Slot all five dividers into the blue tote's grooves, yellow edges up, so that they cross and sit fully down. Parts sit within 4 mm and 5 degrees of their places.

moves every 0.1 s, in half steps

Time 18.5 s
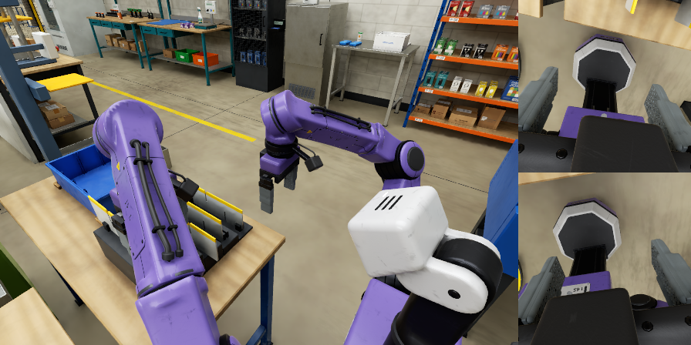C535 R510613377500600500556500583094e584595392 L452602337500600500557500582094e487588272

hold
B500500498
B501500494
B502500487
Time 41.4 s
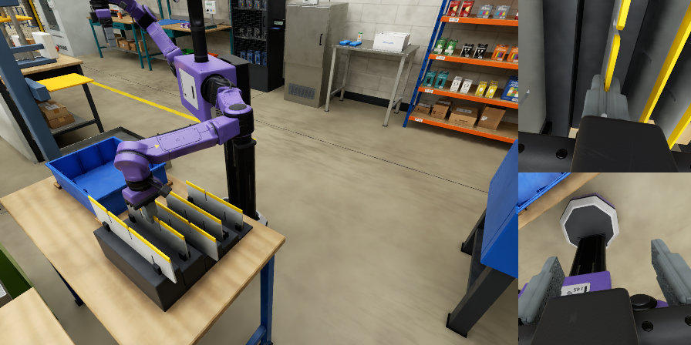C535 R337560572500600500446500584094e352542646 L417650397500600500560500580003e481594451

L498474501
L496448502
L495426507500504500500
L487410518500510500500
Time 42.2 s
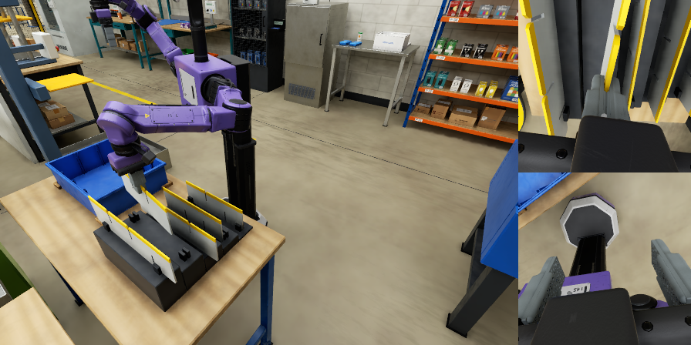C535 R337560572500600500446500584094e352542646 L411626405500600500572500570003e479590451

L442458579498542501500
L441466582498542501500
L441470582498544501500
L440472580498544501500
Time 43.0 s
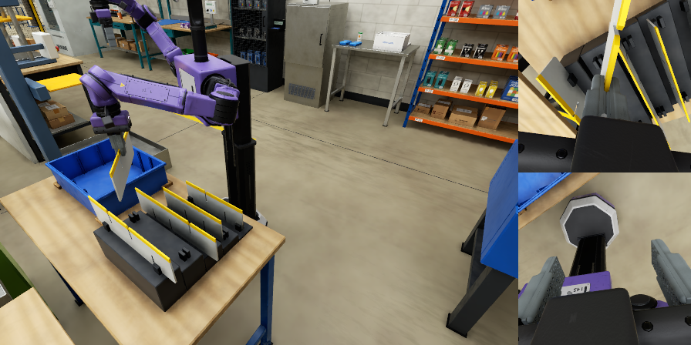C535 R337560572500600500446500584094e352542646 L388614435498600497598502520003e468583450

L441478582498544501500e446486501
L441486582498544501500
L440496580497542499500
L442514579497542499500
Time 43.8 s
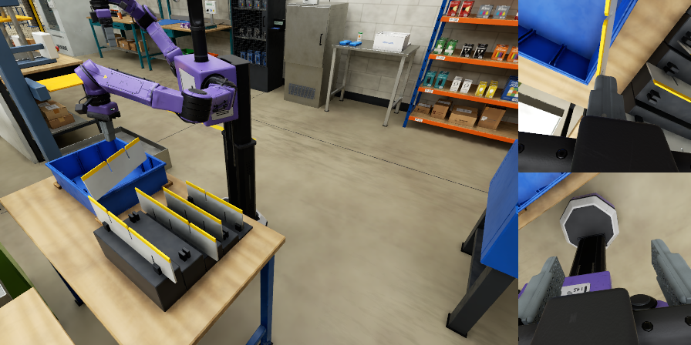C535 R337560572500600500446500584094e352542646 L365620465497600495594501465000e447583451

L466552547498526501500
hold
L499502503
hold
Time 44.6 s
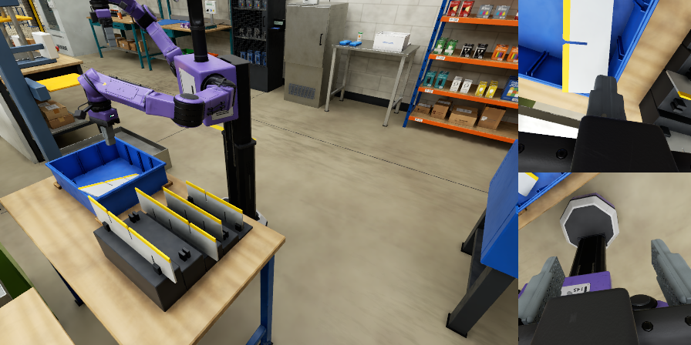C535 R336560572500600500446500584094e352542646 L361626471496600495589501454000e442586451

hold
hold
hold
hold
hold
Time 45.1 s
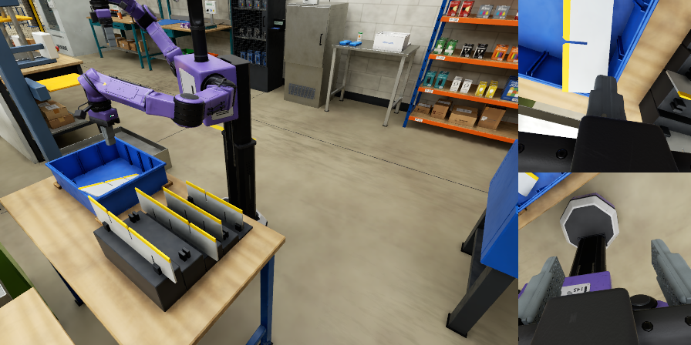C535 R337560572500600500446500584094e352542646 L361626471496600495589501454000e442586451

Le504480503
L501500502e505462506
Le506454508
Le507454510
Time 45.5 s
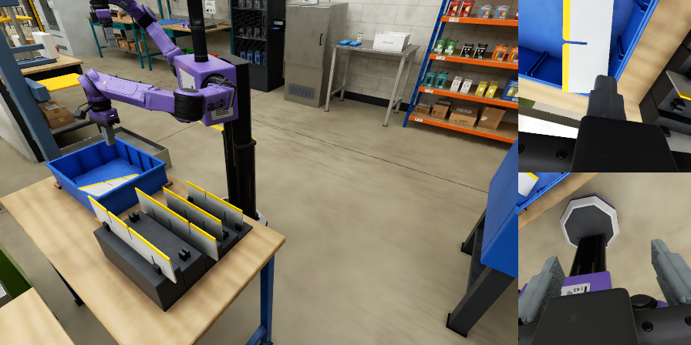C535 R337560572500600500446500584094e352542646 L361626471496600495589501454000e443581452

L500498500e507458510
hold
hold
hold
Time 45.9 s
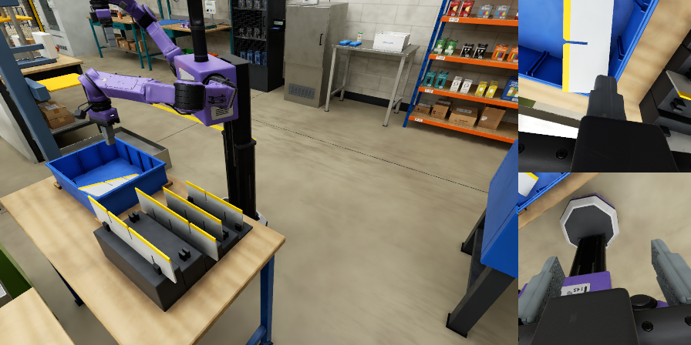C535 R337560572500600500446500584094e352542646 L361626471496600495589501454000e444575453

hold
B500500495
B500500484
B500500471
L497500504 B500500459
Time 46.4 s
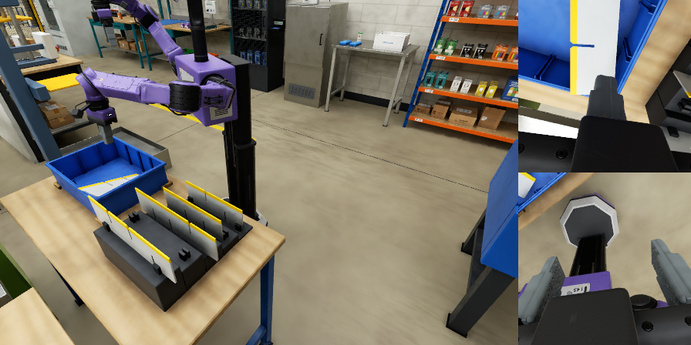C535 R336560576500600500450500586094e355542650 L356626474496600495587501450000e439575453

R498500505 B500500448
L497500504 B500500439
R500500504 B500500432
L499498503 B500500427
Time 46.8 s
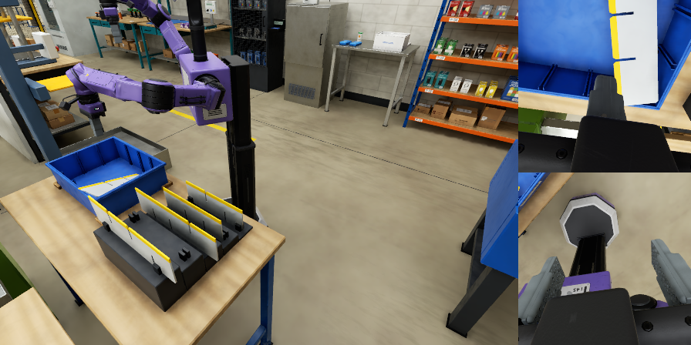C535 R336560592500600500463500593094e368542664 L341626488495600496579501438000e416575456

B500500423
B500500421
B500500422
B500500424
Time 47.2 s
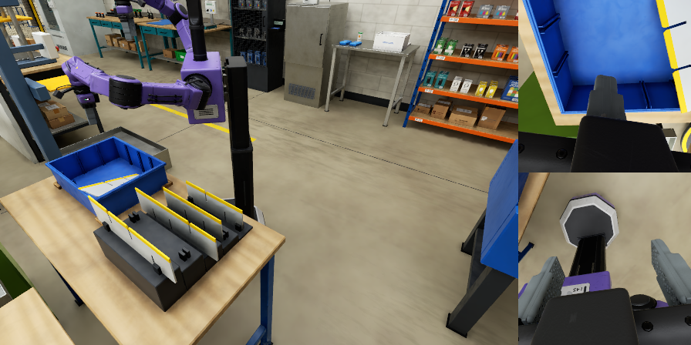C535 R342560619500600500488500599094e389542679 L320626518494600497560501420000e388575465

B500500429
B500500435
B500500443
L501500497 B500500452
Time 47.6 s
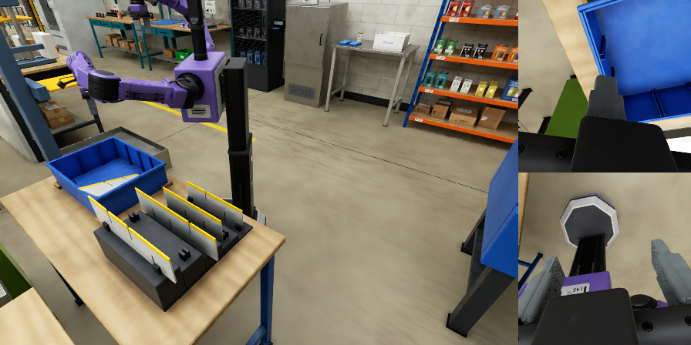C535 R352560638500600500507500600094e409542687 L310626543494600498544501410000e366575478

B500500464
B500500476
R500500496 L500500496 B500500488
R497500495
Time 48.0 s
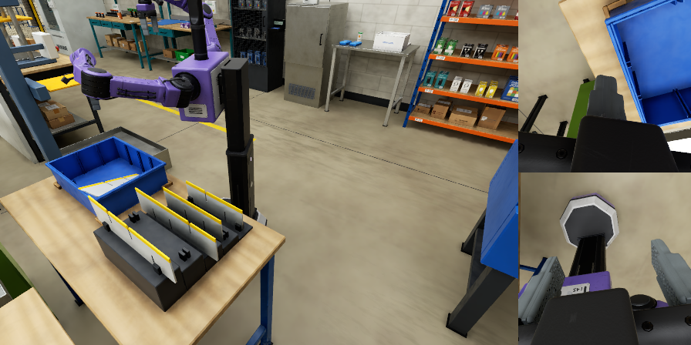C535 R357560645500600500515500599094e417542690 L308626553494600498536501407000e358575485

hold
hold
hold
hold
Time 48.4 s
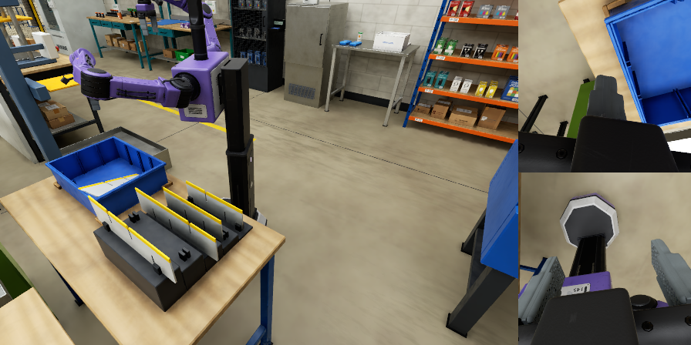C535 R356560644500600500515500599094e417542689 L307626553494600499536501407000e359575484

L506508486496494500540
L510516468490488498500
L519530445484478495500
L524538429480472492500
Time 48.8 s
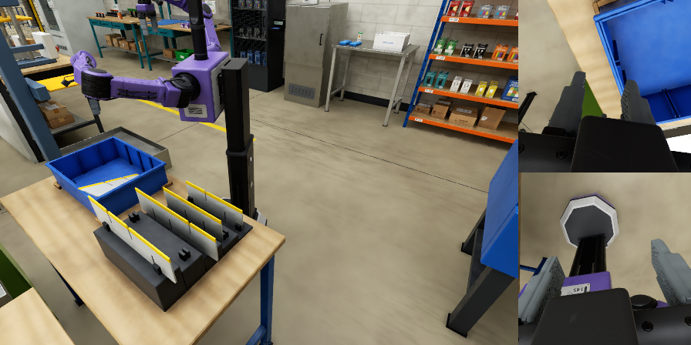C535 R356560644500600500515500599094e417542689 L309629548495600493543496410040e360575483

L529542420477468494500
L530544417476466492500
L531542419474466493500e514508479
L528544418476466492500
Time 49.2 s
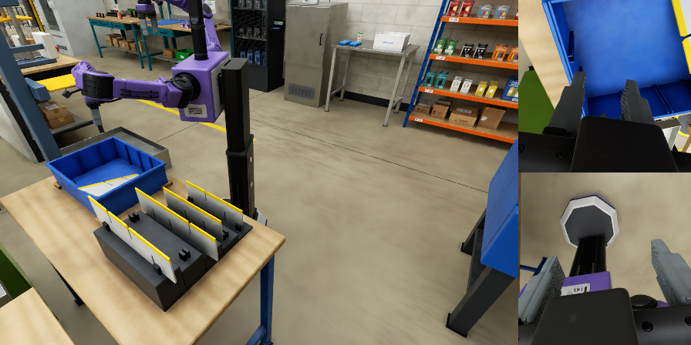C535 R356560644500600500515500599094e417542689 L314636534502598480559482421040e364575478

L529544420476468492500
L531542419476468492500
L531542421474468493500
L531542421474466493500
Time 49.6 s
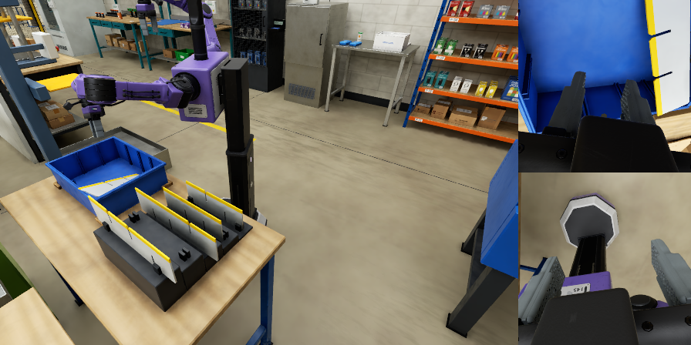C535 R356560644500600500515500599094e417542689 L321646517514593465574467442040e366577474

L531542421474466493500
L531540421476466492500e509514486
L531542421476468492500
L531542421476468492500
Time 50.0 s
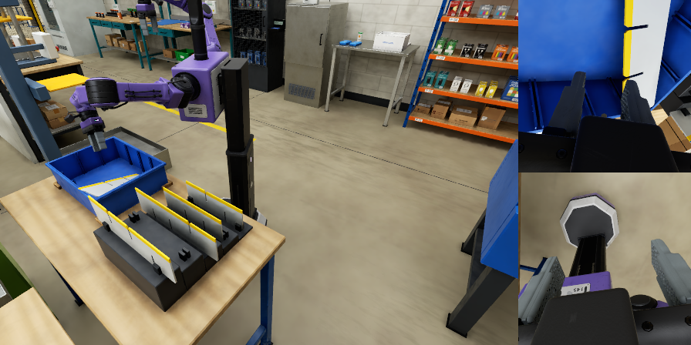C535 R356560644500600500515500599094e417542689 L327654502528585455582455466040e368579472

L531540424476468492500
L530540426475468490500
L525540440477472485500
L521540453479478477500
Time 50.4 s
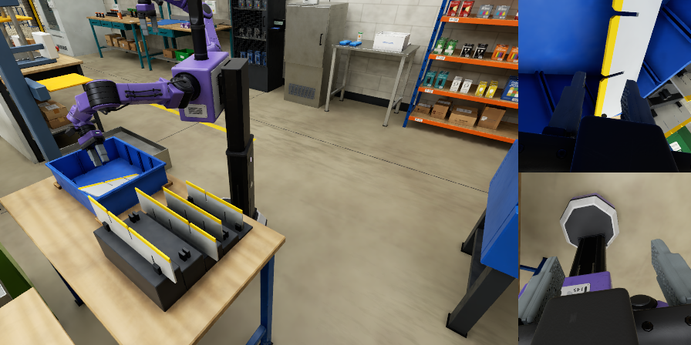C535 R356560644500600500515500599094e417542689 L333661488543575450583446491040e368581471

L517540467485482470500e457522538
L514540475485484467500e456530541
L511532481488486472500e461528538
L507524487492490480500
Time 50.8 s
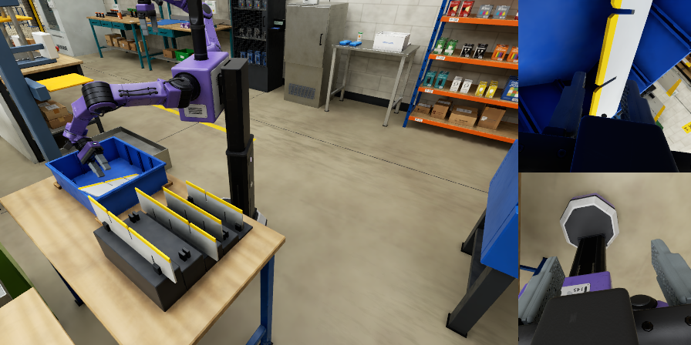C535 R356560644500600500515500599094e417542689 L336669483563559449571430506040e360585479

L504512494
hold
L502500499500500500500
hold
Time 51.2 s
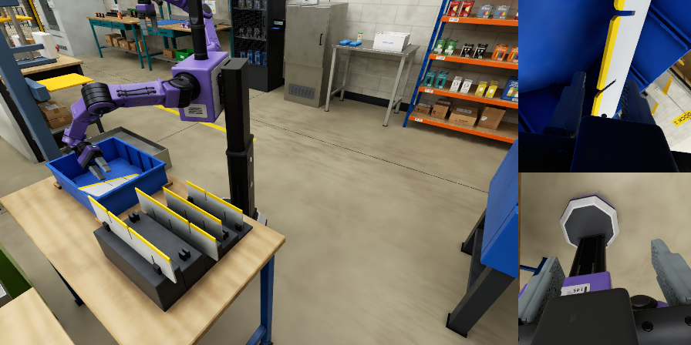C535 R356560644500600500515500599094e417542690 L336670482566556450568427508040e358587481

L500500500
L502502499499500498496
L505504497498498496500
L510508493497496490500
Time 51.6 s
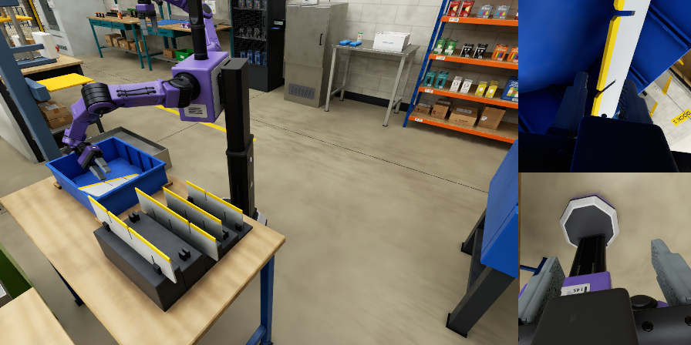C535 R356560644500600500515500599094e417542690 L336671482567554450567426509036e358587481

L515510490495494487500
L518514486494494483500
L518514486493494481500
L519512488493492481500
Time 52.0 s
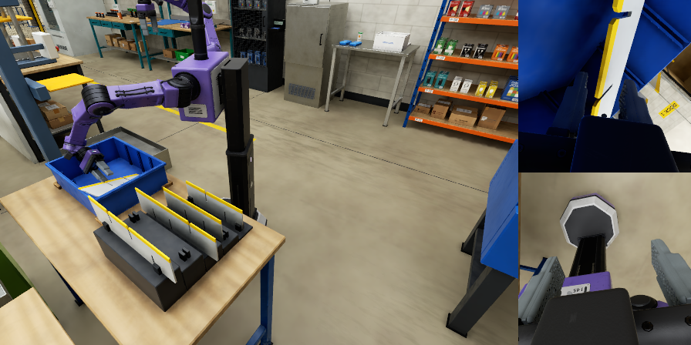C535 R356560644500600500515500599094e417542690 L339673480573547451560421513036e355590484

L516508492493492481500
L516506492494492483500
L512504494494492483500
L512502494493492481500
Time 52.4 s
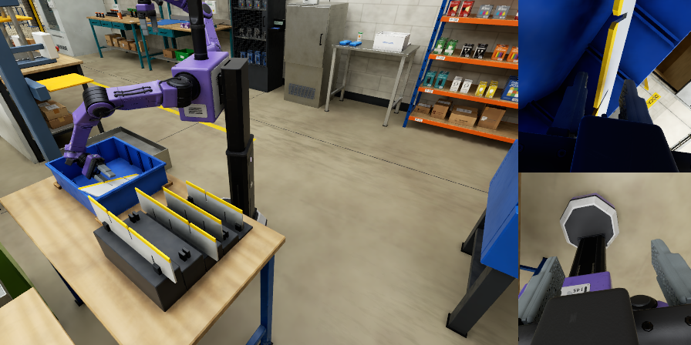C535 R356560644500600500515500599094e417542690 L342675478582534453547414521036e352594489

L509500495493492481500
L510500497493492481500
L508498498494492483500
L506498499494492485500
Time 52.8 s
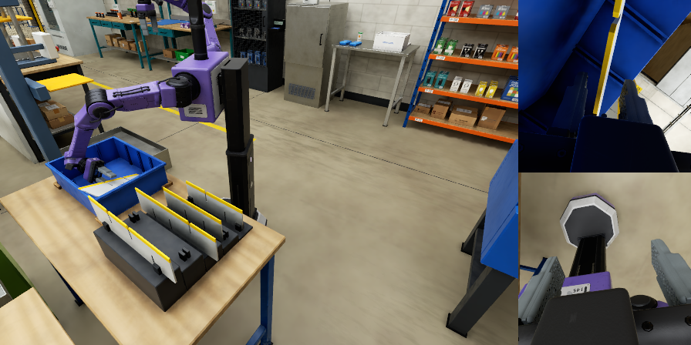C535 R356560644500600500515500599094e417542690 L344675478587523456537411526036e349598495

L504498498495494487500
Le490510525
hold
hold
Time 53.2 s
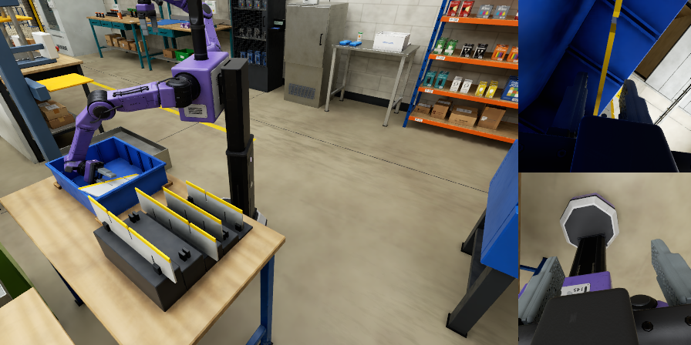C535 R356560644500600500515500599094e417542689 L345674477590515459529409529036e347600499

hold
hold
L500500500500500500464
hold
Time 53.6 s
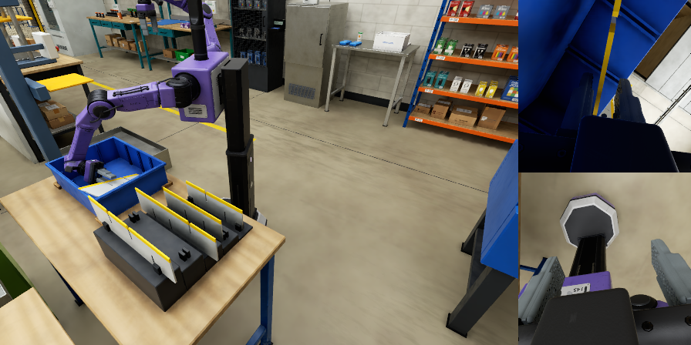C535 R356560644500600500515500599094e417542689 L345674477590515459529409529010e347600499

hold
hold
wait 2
L501478502
L497454504e496454513
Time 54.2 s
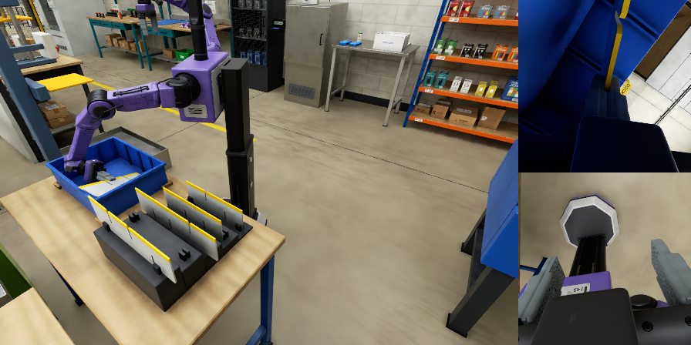C535 R356560644500600500515500599094e417542689 L345674477590515459529409529003e347599499

L488422508504504503500e496420522
L483402511509508504500e506398517
L478390514518516509500e523386493
L476392515524522512500e533388485
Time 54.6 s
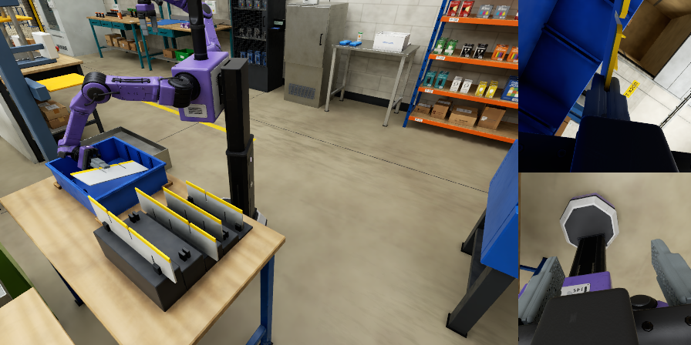C535 R356560644500600500515500599094e417542689 L342660479588519456533409525003e348581501

L473406518527524513500e539398489
L473424523527524513500e538420487
L474452533527526513500e533448481
L475476540530526514500
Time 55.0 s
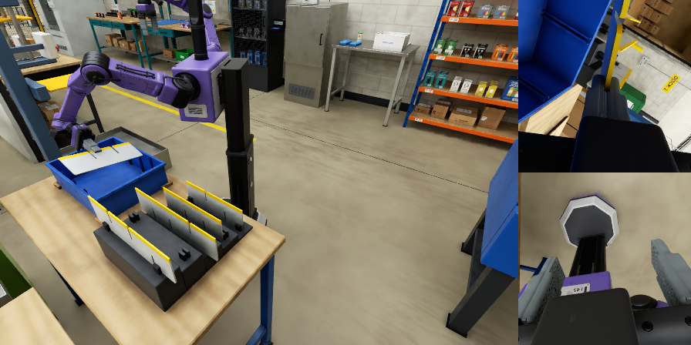C535 R356560644500600500515500599094e417542689 L337642483576538447545411499003e356565497

L475490544530526514500
L476494546530524514500
L477494548528524515500
L477494548528524515500
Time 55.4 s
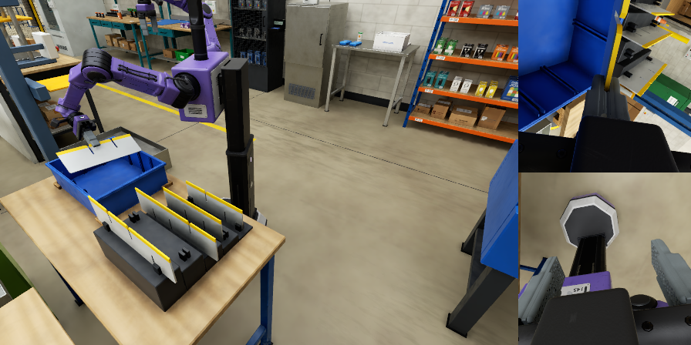C535 R356560644500600500515500599094e417542689 L332641492562555444551418475003e360562492

L477492548528524515500
L477492548530526514500
L475492549530526514500
L475492549528526515500
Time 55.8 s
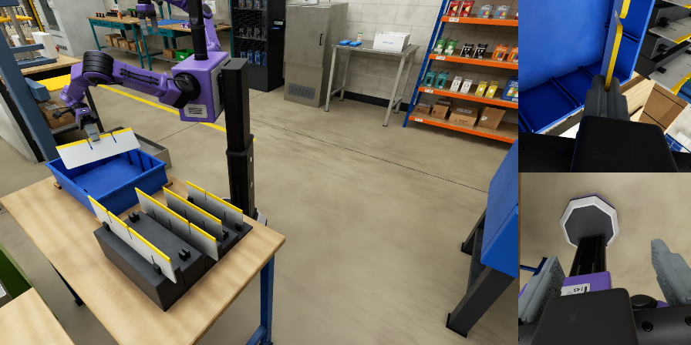C535 R356560644500600500515500599094e417542689 L327639501546571447552430451003e364563486

L476492550528524515500
L476492550528524515500e511520469
L476490550530524514500
L476490550530526514500
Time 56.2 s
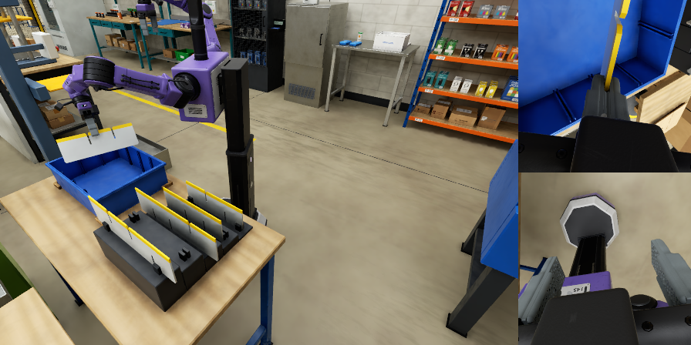C535 R356560644500600500515500599094e417542689 L323638510530584455549446432003e366566481

L476490550529526517500
L476490550529526517500
L477490552528524515500
L477488552530524514500
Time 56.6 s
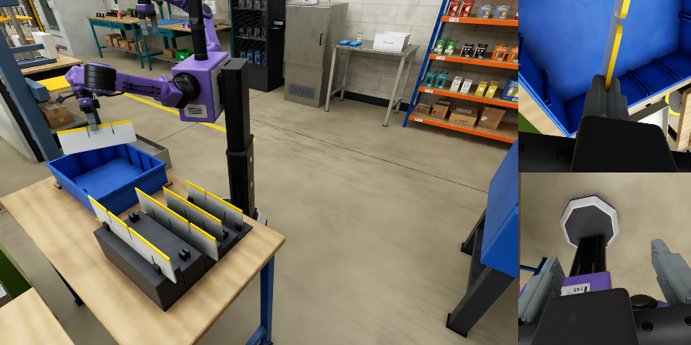C535 R356560644500600500515500599094e417542689 L318636520514594468541465416003e367569477

L478488554530526514500
L477488552531526516500
L478488554528526515500
L479488551528524515500
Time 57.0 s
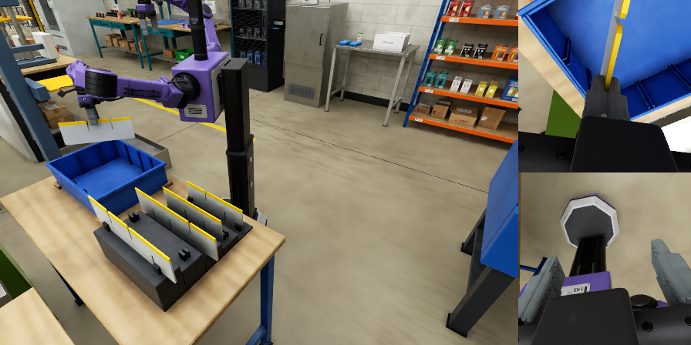C535 R356560644500600500515500599094e417542689 L313634530500599485528486405003e368573475

L483490545524520512500
L488492533518514509500
L494494519510508506500
hold
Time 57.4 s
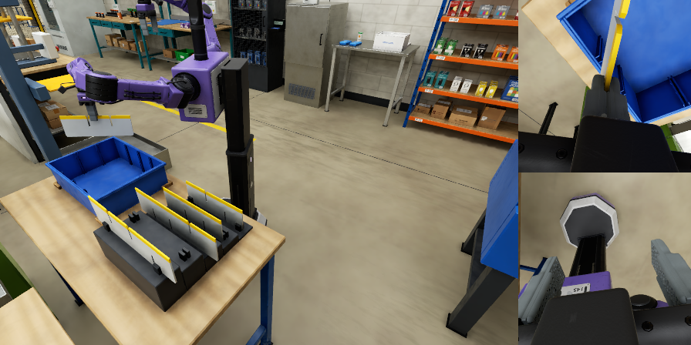C535 R356560644500600500515500599094e417542689 L311632537493600498518499402003e368575473

L500500500
hold
hold
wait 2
B500500506
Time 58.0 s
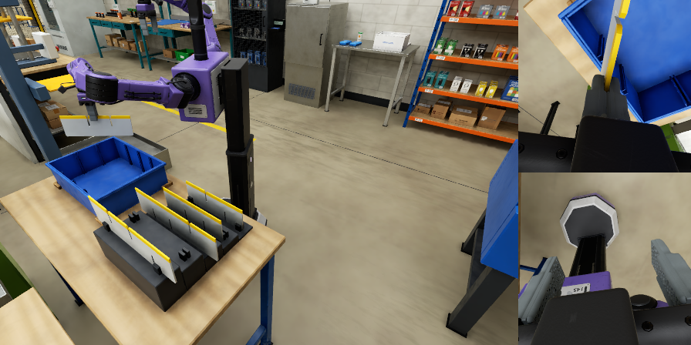C535 R356560644500600500515500599094e417542689 L311632537492600498518499402003e368575473

B501500516
B502500529
R498500496 L501500497502500499500 B503500541
R497500495 L500500496 B504500551
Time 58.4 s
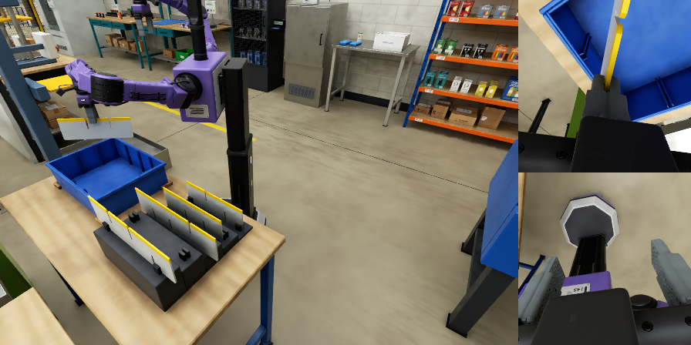C535 R352560640500600500510500600094e408542687 L313632530492600497523499403003e376575468

B504500560
B504500567
L502498499 B505500573
B506500577
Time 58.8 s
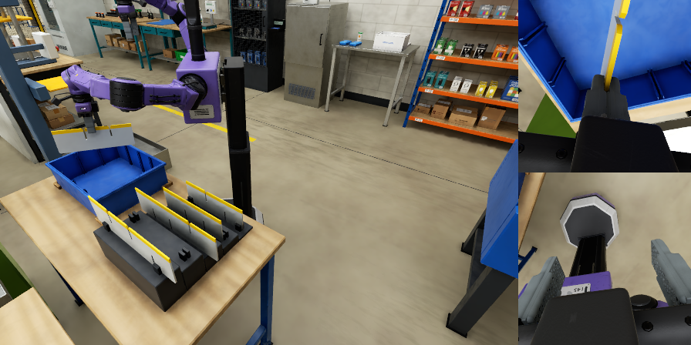C535 R340560619500600500488500599094e386542679 L325632503493600497543500410003e398575457

B506500579
R499500498 B505500580
L502500499 B505500578
B505500575
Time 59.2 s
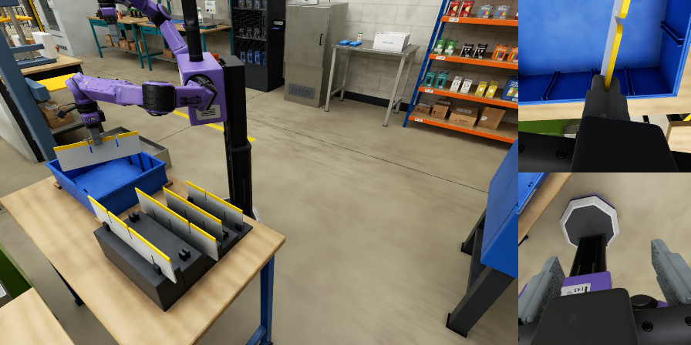C535 R332560594500600500466500594094e363542663 L344632478494600495563500422003e426575450

B505500570
B504500563
B504500554
L499498503 B503500543
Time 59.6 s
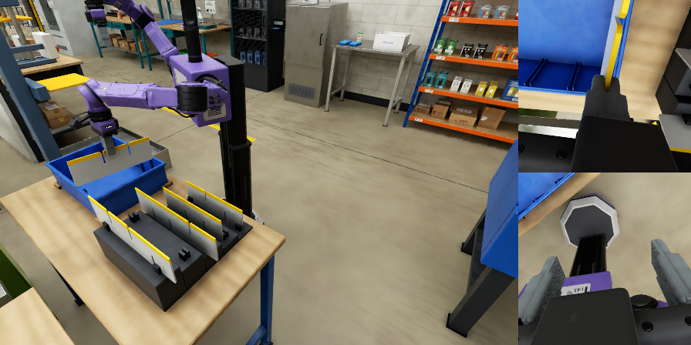C535 R330560575500600500450500587094e348542647 L362632463495600494575500434003e449575450

B503500532
R500500504 L497498504 B502500521
B501500510
R498500505
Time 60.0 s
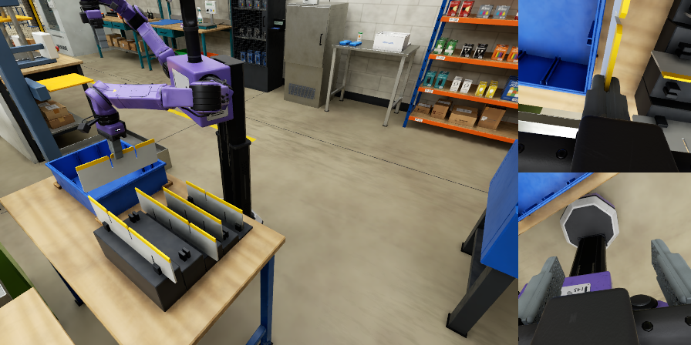C535 R330560565500600500443500582094e343542640 L371632456496600494581500441003e457575451

L499498503
hold
hold
hold
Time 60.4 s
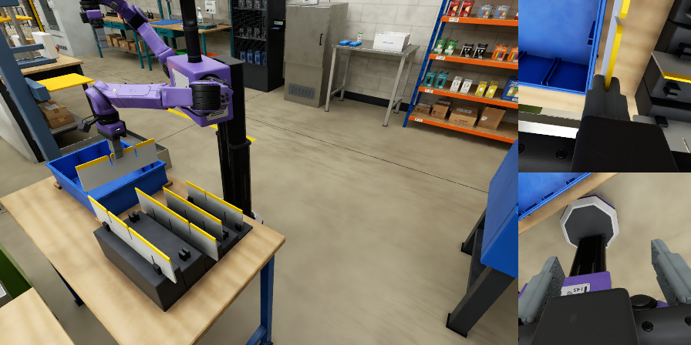C535 R330560566500600500443500582094e343542641 L371632457496600494581500441003e457575451

L491500509
L482502523
L469504541
L458508550
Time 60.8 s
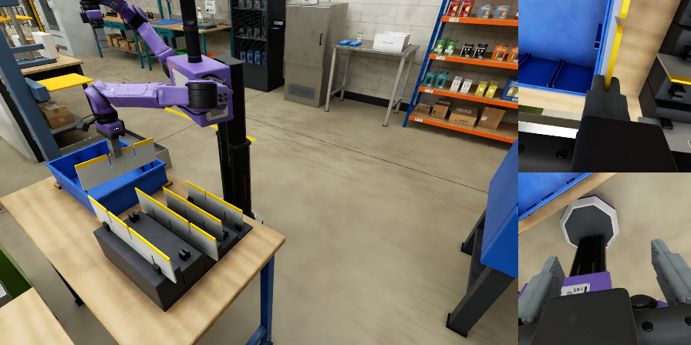C535 R330560566500600500443500582094e343542641 L368632460496600494581500441003e453574451

L451508559500502500500
L448510560
L451516561e439494513
L455520557
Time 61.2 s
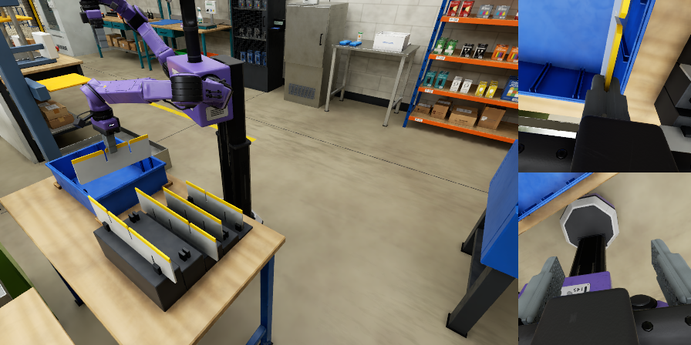C535 R330560566500600500443500582094e343542641 L359635471496600494580499440003e441570454

L463520546
L473516532
L486508516
hold
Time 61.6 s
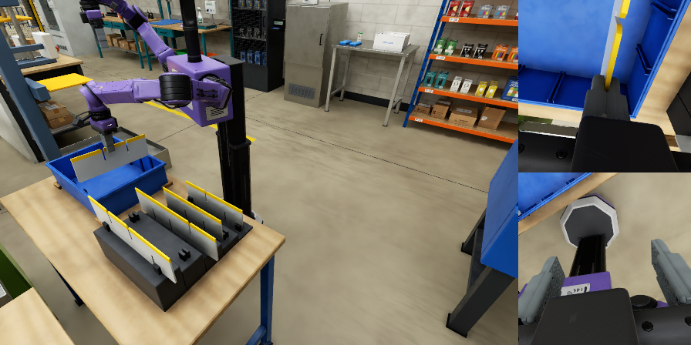C535 R330560566500600500443500582094e343542641 L353638478496600494580500440003e434570456

hold
hold
hold
L503504501
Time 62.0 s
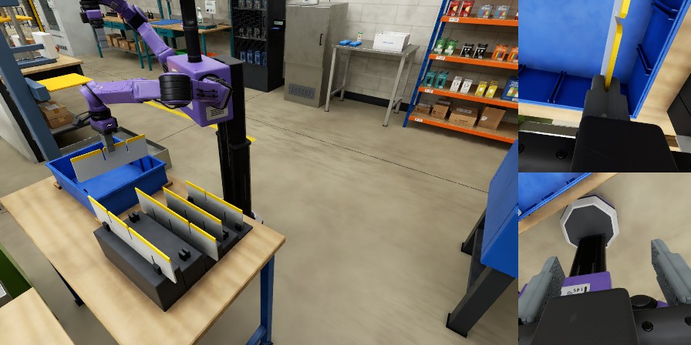C535 R330560566500600500443500582094e343542641 L353638478496600494580500440003e434570456

L503508501
L504512500
L502516499501500502500
L502520499
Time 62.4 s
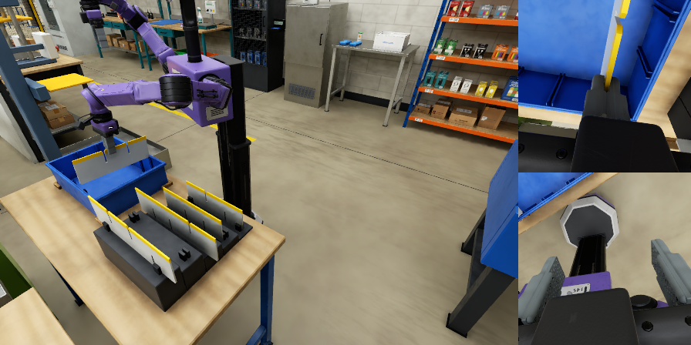C535 R330560566500600500443500582094e343542641 L353641478495600494580500440003e434571455

L502522499
L502520504
L503520505501500497500
L502520504503500496500
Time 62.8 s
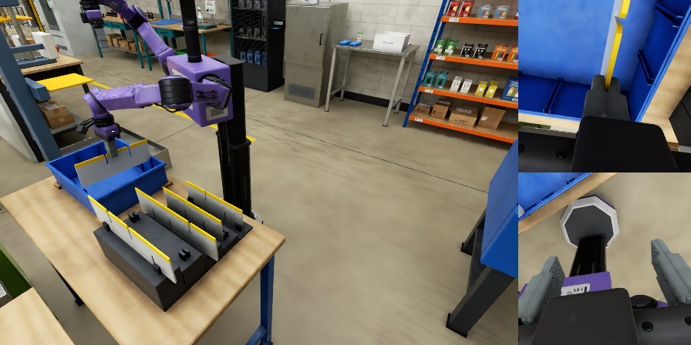C535 R330560566500600500443500582094e343542641 L354644478495600494580500440003e434573455

L500524500504500495500
L499530498507500496500e493524495
L498538496507500496500
L498548496507500496500
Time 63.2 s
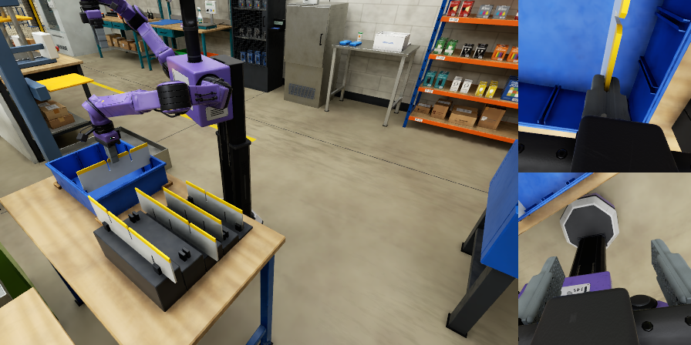C535 R330560566500600500443500582094e343542641 L353651478498600498580500440003e432576454

L498558496504500495500
L498566496
L499570498
L500568500e489536497
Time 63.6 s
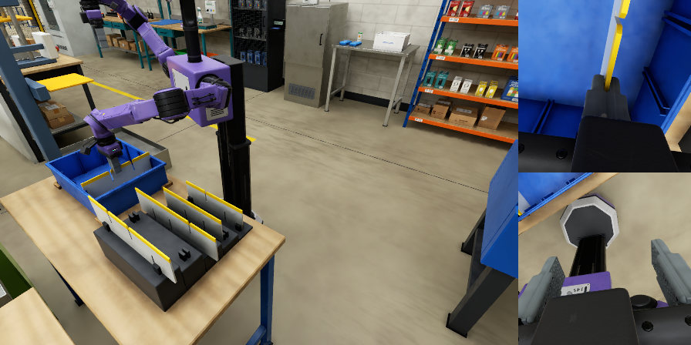C535 R330560566500600500443500582094e343542641 L353664477500600500580500440004e429582454

L500560500
L502546499
L502532499
L500518500
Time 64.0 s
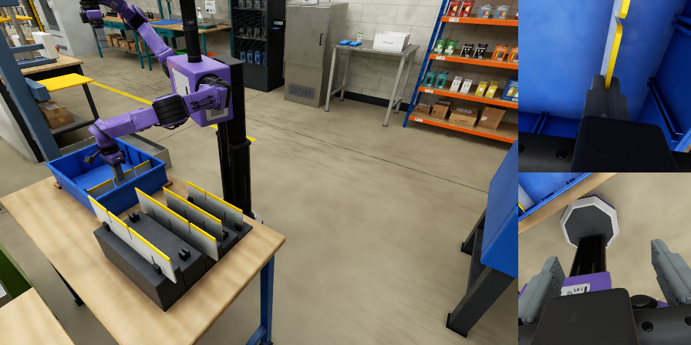C535 R330560566500600500443500582094e343542641 L353672477500600500580500440004e428587454

hold
hold
hold
L502500499500500500533
hold
